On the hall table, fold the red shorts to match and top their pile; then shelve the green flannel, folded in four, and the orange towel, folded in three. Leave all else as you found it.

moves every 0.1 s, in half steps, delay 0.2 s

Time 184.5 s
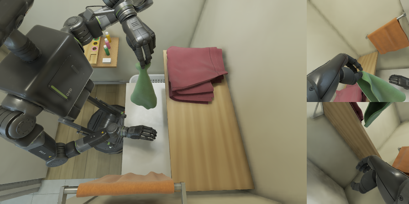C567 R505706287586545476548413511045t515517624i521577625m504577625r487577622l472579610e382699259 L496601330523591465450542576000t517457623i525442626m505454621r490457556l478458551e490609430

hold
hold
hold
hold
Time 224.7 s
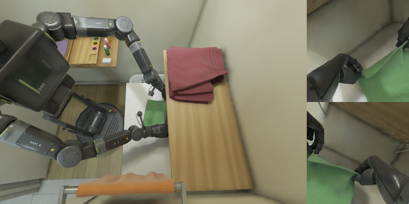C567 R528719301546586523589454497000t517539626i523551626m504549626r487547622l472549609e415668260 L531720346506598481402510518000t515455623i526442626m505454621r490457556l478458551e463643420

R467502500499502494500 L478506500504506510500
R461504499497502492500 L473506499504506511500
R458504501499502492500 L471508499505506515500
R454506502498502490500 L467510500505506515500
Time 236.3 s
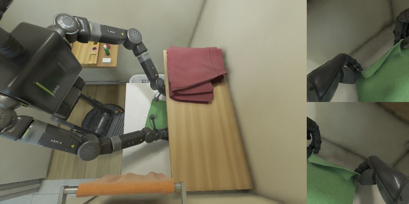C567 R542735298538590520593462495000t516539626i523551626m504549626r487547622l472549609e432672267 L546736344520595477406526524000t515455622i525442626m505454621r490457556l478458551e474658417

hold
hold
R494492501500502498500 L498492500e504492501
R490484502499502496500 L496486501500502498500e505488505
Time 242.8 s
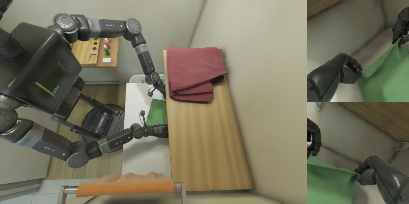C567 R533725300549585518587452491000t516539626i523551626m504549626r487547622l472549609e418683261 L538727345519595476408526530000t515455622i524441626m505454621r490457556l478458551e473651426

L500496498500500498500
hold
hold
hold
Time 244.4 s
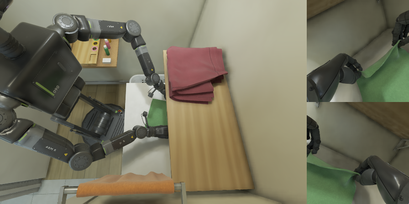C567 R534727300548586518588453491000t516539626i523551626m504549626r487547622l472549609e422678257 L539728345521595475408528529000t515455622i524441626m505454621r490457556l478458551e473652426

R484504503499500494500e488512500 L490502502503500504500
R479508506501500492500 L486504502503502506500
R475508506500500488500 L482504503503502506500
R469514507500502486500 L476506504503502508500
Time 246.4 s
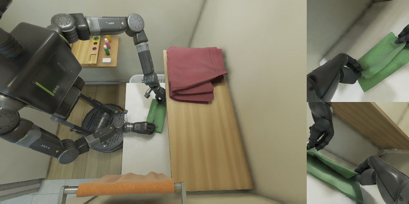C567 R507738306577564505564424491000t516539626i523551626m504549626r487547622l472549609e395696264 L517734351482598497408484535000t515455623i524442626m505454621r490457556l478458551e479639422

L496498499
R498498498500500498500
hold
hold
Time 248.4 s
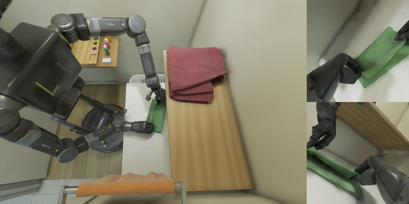C567 R505738307577564502564423490000t516539626i523551626m504549626r487547622l472549609e394696265 L516735351475596510411473536000t515455623i524442626m505454621r490457556l478458551e482637416

R484502501 L493498497520506509500
R482502501498504500500 L493500495518506509500
R480502501496504503500 L493506497513504506500
R480504501497506505500 L493512497508502501500
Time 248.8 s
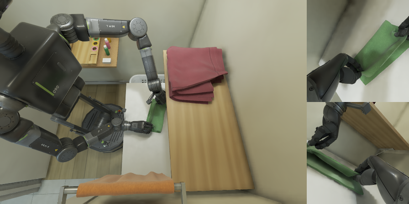C567 R503739307577564500564424489000t516539626i523551626m504549626r487547622l472549609e392697266 L515735351470592524414463536000t515456623i524442626m505454621r490457556l478458551e484636409

R480506501497506505500 L494518499504502497500
R482504503499506504500 L494520499499500496500
L496514499499500496500
hold
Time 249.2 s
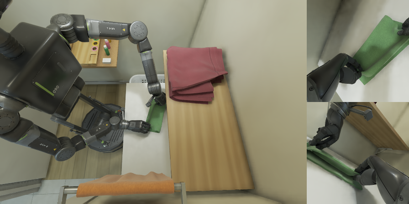C567 R499740307575566495566425488000t516539626i523551626m504549626r487547622l472549609e389698267 L515738351471592527415462535000t515455623i524442626m505454621r490457556l478458551e484638406

hold
hold
hold
L498492500
L496484503
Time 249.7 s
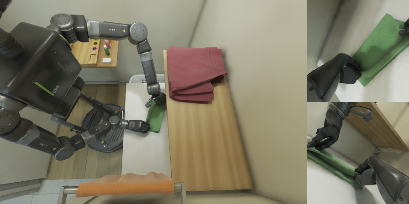C567 R499740307574567495566426487000t516539626i523551626m504549626r487547622l472549609e388698268 L514739351472592527414463535000t515455623i524442626m505454621r490457556l478458551e484638406

L496478503
Ri496482492m501491495 L496480503
R498496500t501524490i497488495m500495497r500503500l500503501 L498482502
R498492500t500513495i498494497m500498498l500503500 L498486502
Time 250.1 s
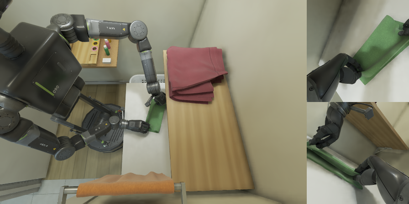C567 R499740307574567495566426487000t516539626i523551626m504549626r487547622l472549609e388698268 L514737351472592527414463536000t515455623i524442626m505454621r490457556l478458551e484637407

R498490498t499498499i499504499m500507499r500508500l500511501 Lt502488494i497511495m501498500r500501502l501501501
R498490498t499501499i498500499m500502499r500504500l500504500 Lt501499499i499506498m501494503r500501504l500501503
R498492498t499496499i498505498m500508499r500508500l500506500 Lt500512501i499496499m501484504r500504507l501503506
R496492499i499502499m500504500r500504500 Lt500520502i499489500m501484504r500502508l501502507
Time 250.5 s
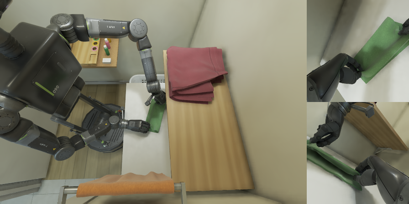C567 R499739307574567495566426487001t515539625i521555626m504554625r487553622l472557610e388698267 L514735352472592527414463535000t515456623i524442626m505453621r490458558l478459552e484636408

R494494499t499491499i499509499m501510500r500508500l500508500 Lt500523501i499486499m501481503l500501505
R490496502t500490500i500510500m500509500r500509500l499510500 Lt500513501i500490500m500488501l500500502
R488498502m500507500r500509500l500508500 Lt500503500i500497500m500494500l500500501
R484498503t500497501i501503501m500502501r500504500 L498496498498500500500t500499500m500498500
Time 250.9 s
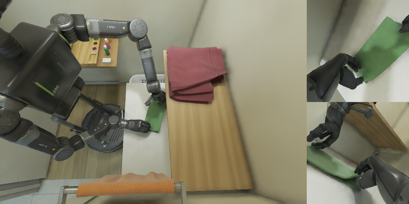C567 R498738307574567495566426487013t515533624i520561625m504561625r487560622l472562610e387698267 L514735352472592527414463535028t515476624i523431625m506434625r490460565l479461559e484636408

R480498503t500498501i501502501m500502501r500503500l501503500 L494492499496500499500t500501500i500499500m500498500
R477496506t500499500m500501500 L490484500493502495500i500499500e499486516
R471492507 L486476500490504492500
R465490508t500498500i500501500m500501500r500501500l500501500 L484470501488506488500t500502500i500498500m500497500
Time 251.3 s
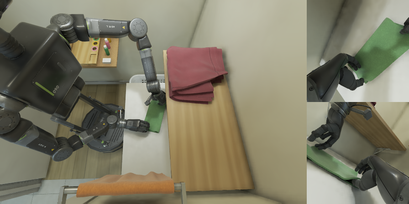C567 R495738308574567495566426487025t515527625i521567625m504567626r487567622l472569609e385699267 L514734352472592526414464536033t515477624i524429625m506429625r490460566l479461560e484636409

R460488505t500495500i500504500m500505500r500505500l500505500 L484468499483510487500t500505500i500495500m500495500
R462484501498500498500i500504500 L484468499483514487500m500495500
R462482494495498497500 L485470496484518489500
R466480490495496497500 L487472494486522490500
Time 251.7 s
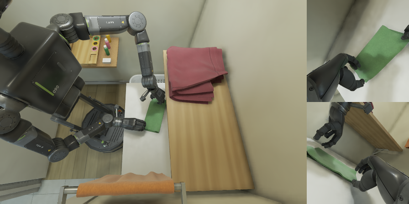C567 R488736310574567495566426488031t515524624i521570625m504570625r487570622l472572610e380699266 L511729351481597518414475544041t515481624i524425625m506425625r490460566l479461560e483632416

R469478483495496497500 L488472490486524490500
R472472478497496494500e479490463 L488474488486522490500
R475470472497496494500e481488459 L489478486486522490500
R478470465497496496500e480486457 L491482485488524492500
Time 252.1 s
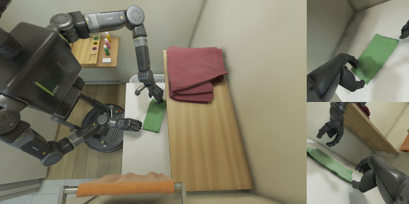C567 R482732308576565494564424491035t515522624i521571625m504572625r487573622l472574609e374698261 L509724350490599510420486559045t515483624i524423625m506423625r490460566l479461560e480631424

R484470464495498497500e483484462 L495484485490522492500
R490472465497498496500e486484466 L497488484491518493500
R495478472497498496500 L496494487491512495500
R496484478 L497496492493510497500
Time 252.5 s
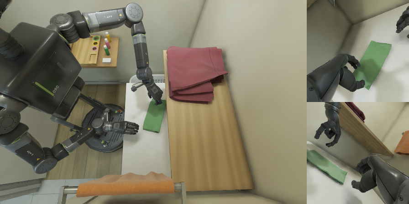C567 R478726300578562495562422495035t515522624i521571625m504572625r487573622l472574609e369695251 L508720346498600502431497572045t515483624i524423625m506423625r490460566l479461560e478630429

hold
hold
R500498500
L500498498
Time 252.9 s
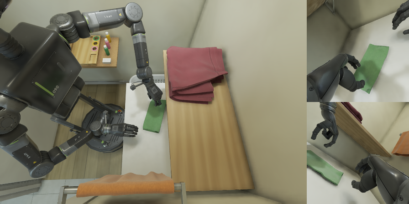C567 R478724298578562495562421496035t515522624i521571625m504572625r487573622l472574609e368694249 L508720345499600499434500575045t515483624i524423625m506423625r490460566l479461560e477630429

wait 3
L500498498
R500500500
hold
hold
R500498498
hold
Lt500501500i500498500
Lt500507501i500491502m500495501r500500503l500500501
Lt500517501i499483501m499486501r499499525l501502514
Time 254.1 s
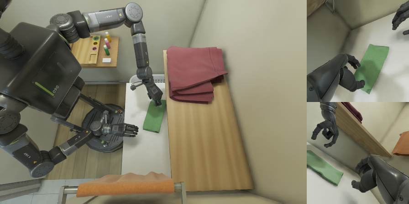C567 R478724298578562494562421496035t515522624i521571625m504572625r487573622l472574609e369694249 L508720345499600499434500575045t515483624i524423625m506423625r490460566l479461560e478630429

Lt500524500i498476499m498477501r497474551l499490538
Lt501522498i497483498m498476499r497447551l494459546
Li498489497r498436529l492438529
Li499496499r500463508l495449506
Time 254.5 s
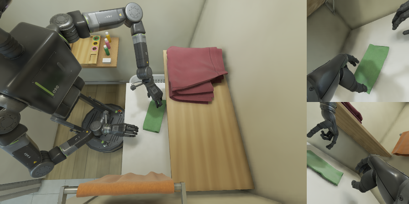C567 R478724297578562495562421496035t515522624i521571625m504572625r487573622l472574609e369694249 L508720345499600499434500575092t515507625i522398626m505401627r488438616l478451598e478630429

Li500497499r501483498l499472493
Lt500501500r500493498l500490495
hold
Ll499495497
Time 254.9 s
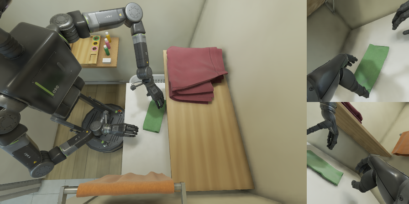C567 R478724297578562494562421496035t515522624i521571625m504572625r487573622l472574609e369694249 L508720345499600499434500575096t515512623i521394624m504394625r488398623l473402605e478630429

hold
L500500498e490524512
Le483544517
Le479548520
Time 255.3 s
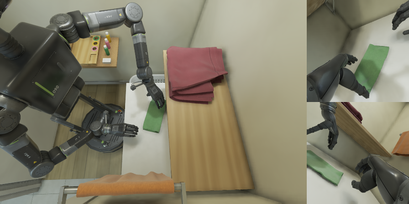C567 R478724297578562495562421496035t515522624i521571625m504572625r487573622l472574609e369694249 L508720345499600499434500575096t515512623i521394624m504394625r487394621l473399604e477632430

L500498500500500498500e479544518
Le478542516
Le478542514
Le476546512
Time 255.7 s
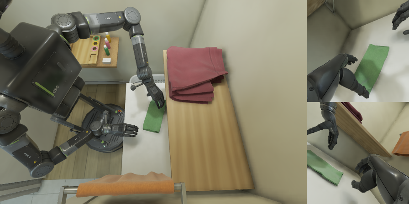C567 R478724298578562495562421496035t515522624i521571625m504572625r487573622l472574609e369694249 L508720345500600499434500575096t515512623i521394624m504394625r487394621l473399604e474639433

Le475546510
L498498500e481534505
Le490518502
hold
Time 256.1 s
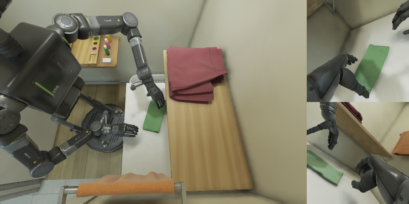C567 R478724298578562495562421496035t515522624i521571625m504572625r487573622l472574609e369694249 L508720345500600499434500575096t515512623i521394624m504394625r487394621l473399604e469648435

hold
hold
L499498496500504500500t500494501i500508501m500504500r500504500l500504502
L501498494500508498500t500489501i500509501m500509500r500510500l500505503
L500500490501514496500t500492501i500508501m500512500r500512500l500505502
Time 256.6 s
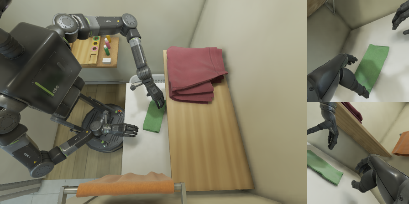C567 R478724298578562495562421496035t515522624i521571625m504572625r487573622l472574609e369694249 L508720345500600499434500575096t515512623i521394624m504394625r487394621l473399604e468650435

L500502486501520496500i500505500m500505500r500505500
L499502482501524496500m500505500r500503500
L501504480501528494500m500502500
L501508480501530494500t499500499i500501500
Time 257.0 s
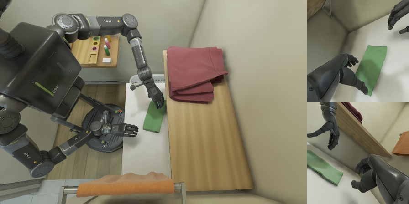C567 R478724298578562494562421496035t515522624i521571625m504572625r487573622l472574609e369694249 L508720343502600500441501581084t515503625i521404625m504404625r487405621l473405607e469649434

L501510480501530494500i500501500r500501500
L501512482501530494500t500494501i500504501m500502500
L501514480501530494500t500498500i501500500m500501500
L501516482501530494500t500497500i500501500
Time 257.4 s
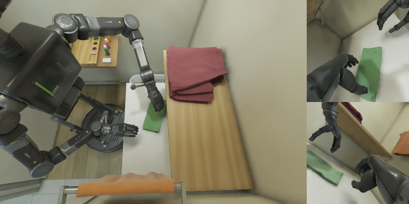C567 R478724297578562494562421496035t515522624i521571625m504572625r487573622l472574609e369694249 L509722339506600500458503591081t515503624i521407625m504406625r487406621l473405607e472648431

L501516482501530494500t500493500i500503500m500502500
L501518482501530494500t500500499i500499500m500499500l500502501
L501518482499530494500t500502500
L501520484501530494500
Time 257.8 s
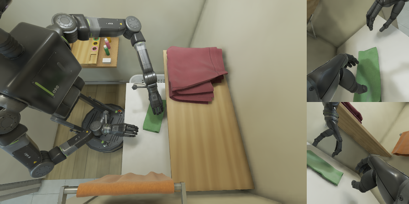C567 R478724297578562494562421496035t515522624i521571625m504572625r487573622l472574609e369694249 L509725336510599499479503598075t515498625i521409625m504408625r487406621l473405607e474647426

L503522483501532496500t500502500
L503528483502532498500
L505532483500530500500l500499500
L504536485500528502500
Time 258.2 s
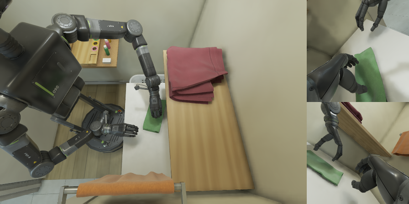C567 R478724297578562494562421496035t515522624i521571625m504572625r487573622l472574609e369694249 L510730332513599496503503600078t515500625i521407625m504406625r487406621l473407608e476651419

L504532489500524502500l500499500
L503526491500518500500l500499500e499518472
L503518493500512500500
hold
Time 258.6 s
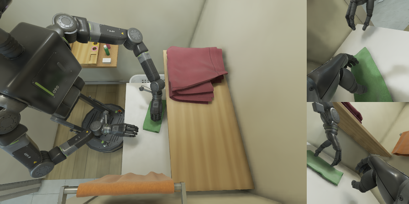C567 R478724297578562494562421496035t515522624i521571625m504572625r487573622l472574609e369694249 L511737329511599495519503598078t515500624i521407625m504406625r487406621l473406607e476656413

L500502500500502500500
hold
hold
hold
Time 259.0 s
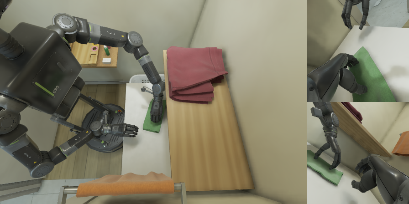C567 R478724297578562495562421496035t515522624i521571625m504572625r487573622l472574609e369694249 L511739328511599494525503597078t515500624i521407625m504406625r487406621l473406608e476658410

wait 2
L498500500
L498504500
L500506498
L500506498
L500506498
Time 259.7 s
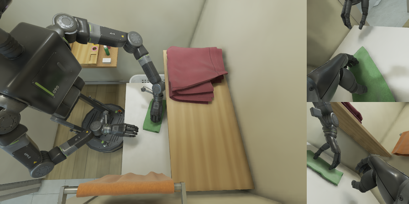C567 R478724297578562495562421496035t515522624i521571625m504572625r487573622l472574609e369694249 L511740328511599494525503597078t515500624i521407625m504406625r487406621l473406608e476658410

L500506500
L500506500
L500506500
L500506500
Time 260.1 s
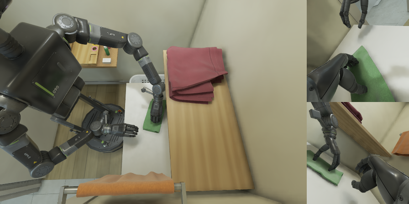C567 R478724297578562495562421496035t515522624i521571625m504572625r487573622l472574609e369694249 L511741328511599494525503597078t515500624i521407625m504406625r487406621l473406608e475659409

Lt500497500i500501500m500502500r500502500l499500500
Lt500491501i500504500r500506500l500504501
Lt500483501i499508501m500505500
L500506500498500500500t501472499i499514500m500507500r500505500l500502501
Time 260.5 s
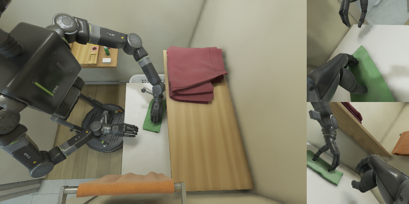C567 R478724297578562495562421496035t515522624i521571625m504572625r487573622l472574609e369694249 L511742328511599494525503597079t515500624i521407625m504407625r487406621l473407608e475660409

L498506500t502470497i499515500m500508500r500503500l499500500
Lt502474495i500514498m500509499r500505500l499502499
Lt502485496i500511498m500509499r500507500l500505500
L498504500498502500500t501500500i501504500m500505500r500504500l500502499
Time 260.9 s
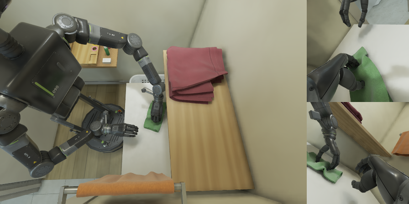C567 R478724297578562495562421496035t515522624i521571625m504572625r487573622l472574609e369694249 L512742328511599493525504597048t514479624i520419626m504414625r487413621l473413610e475660409

L498502502t500512503i501499501r500504500l500501499
Lt499523504i501491501m500495501r500498500l500497500
Lt499516503i500496501m500501501r500503500l500503500
Lt499518501i500493500m500498500r500499500l499500500
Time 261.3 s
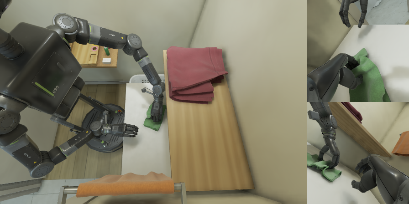C567 R478724297578562495562421496035t515522624i521571625m504572625r487573622l472574609e369694249 L512742328511599492525505597033t516471623i521426625m504422625r487419621l473417609e475660409

Lt500512500i500498500m500501500r500502500l500502500
L498506502498500502500t501511500
Lt501502500i500502500m500503500r500503500l500503500
L499508504t502491500i500504500m500502500r500505500l500506500
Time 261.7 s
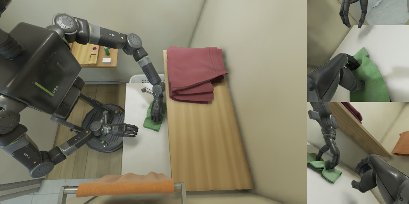C567 R478724297578562495562421496035t515522624i521571625m504572625r487573622l472574609e369694249 L512742328511599492526505597052t514487624i521420625m504420625r487420621l472417609e475660409

L499508504t502480498i500509499m500504499
Lt503470494i500514498m500506499r500503500
L496506501498500500500t503471492i500514497m500508498r500503500l500503500
Lt503481495i500512498m500509499r500506500l500506500
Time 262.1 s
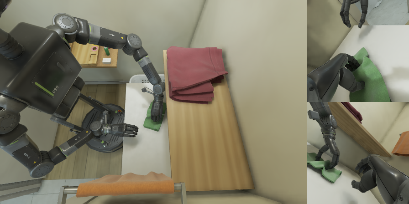C567 R478724297578562495562421496035t515522624i521571625m504572625r487573622l472574609e369694249 L512742328510599492525506597045t514482624i521423625m504422625r487424622l472422609e475661409

L498504500t501495500i500507499r500508500l500507500
L500504502t500502502i500504500r500507500l500507500
L500506502500500500500t499504502m500502500r500505500
Lt499506502i500501500r500502500l500501500
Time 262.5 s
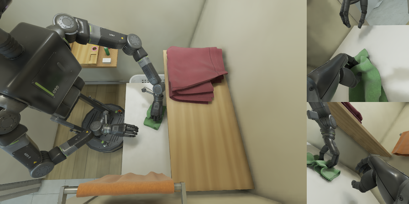C567 R478724297578562495562421496035t515522624i521571625m504572625r487573622l472574609e369694249 L511742328510599490525507596011t517459620i521434624m504431624r487430622l472428609e474661409

L500506502498500500500t499513503i500498501m500500501r500499500l500498500
Lt499508503m500498501r500501500l500501500
Lt500500501i500500501m500500501r500502500
Lt501489497i500505499m500502499
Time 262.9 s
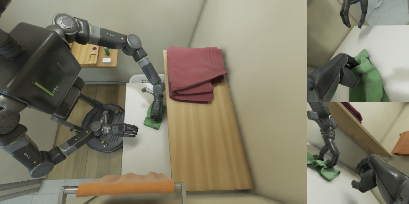C567 R478724297578562495562421496035t515522624i521571625m504572625r487573622l472574609e369694249 L512742327510599489525508596017t516465622i521434624m504432624r487433622l472431609e474662409

Lt502480493i500511497m500506498r500502500l501502500
L498508502t502480492i499512496m500507498r500502500
L498506502500500500500i499512497l500502500
Lt502484493m500506499r500502500l500502500
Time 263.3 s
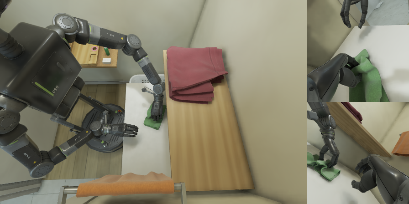C567 R478724297578562495562421496035t515522624i521571625m504572625r487573622l472574609e369694249 L512742328510599489525508596011t516460621i521435624m504433624r487435622l472433609e474662409

L498508502500500500500i500512497r500502500
Lt502483493r500502500l500502500
Li500513496m500506498r500503500
Lt502482492l500502500
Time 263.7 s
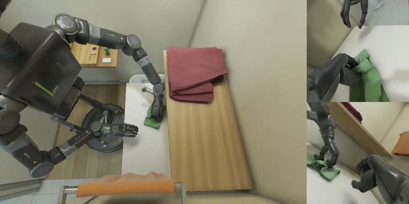C567 R478724297578562495562421496035t515522624i521571625m504572625r487573622l472574609e369694249 L512742328510599488525509596008t516458621i521436625m504436624r487437622l472436609e474662409

L498506502m500507498
hold
Lr500502499
Li499514496
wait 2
Lt503481491l500501500
L500496500500500500500
L498494502500500498500
L497486505499498496500r500502500
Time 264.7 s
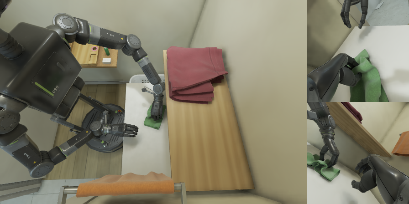C567 R478724297578562495562421496035t515522624i521571625m504572625r487573622l472574609e369694249 L512742328510599488525509596007t515459622i520437625m504437624r487439622l472438609e474662409

L495474505501498494500
L494456501499498492500
L492446499498496490500m500506498
L487444498499496492500
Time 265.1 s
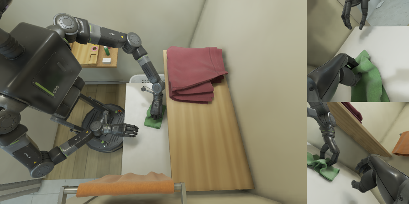C567 R478724297578562495562421496035t515522624i521571625m504572625r487573622l472574609e369694249 L511740328512599488525509596006t516459622i520437625m504437624r487440622l472439609e474660413

L484444499497494496500e507460531
L479446498498494498500
L475448496498494500500t503480491i500514495m501506498
L470448493498494500500
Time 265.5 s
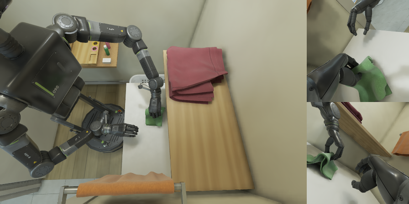C567 R478724297578562495562421496035t515522624i521571625m504572625r487573622l472574609e369694249 L509728328518598487522509597006t516459622i520437625m504438624r487441622l472439609e475651421

L468448491496492501500l500501500
L468448491496492501500
L470448491498494502500
L474446492498494502500r500501500e504468513
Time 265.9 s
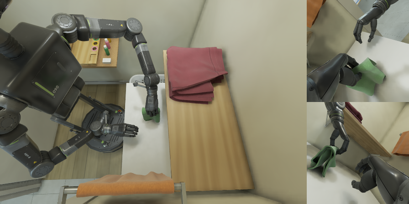C567 R478724297578562495562421496035t515522624i521571625m504572625r487573622l472574609e369694249 L504719327518597486518511598006t516458622i521437625m504438624r487441622l472439609e476647424

L476446492499494504500
L480446491499494506500
L480446489499494506500
L482448489499494506500
